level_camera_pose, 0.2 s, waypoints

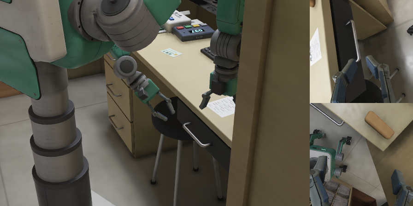R 182 641 1025, 0 100 0, 75 0 -66, 116. L 34 773 1251, 66 71 -25, -74 58 -34, 22. Base. Camera 854, -1 50 86, 100 1 0
R546660506500600500575500434116 L509693563566571475426558466022 B500500500

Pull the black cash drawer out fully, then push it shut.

L500689561566571475425558466022
